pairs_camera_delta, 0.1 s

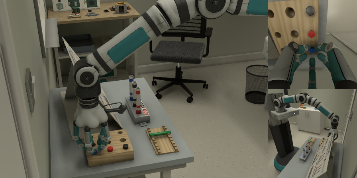R -128 179 1099, 4 90 44, -69 34 -64, 30, tips 0 -23 147, 22 -7 147, 14 19 147, -14 18 147, -22 -7 147. Base. Camera 714, -3 -90 -44

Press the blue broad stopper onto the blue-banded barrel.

position x=+0 y=+13 z=+6 rotation rx=+0.0 ry=+0.0 rz=+0.1 thumb thumb_x=+0 thumb_y=-1 thumb_z=+0 index index_x=+0 index_y=+0 index_z=+0 middle middle_x=+0 middle_y=+1 middle_z=-1 ring ring_x=+0 ring_y=+0 ring_z=+0 little little_x=-1 little_y=+0 little_z=+0 | base forward=+0 left=+0 turn_left=+0.0
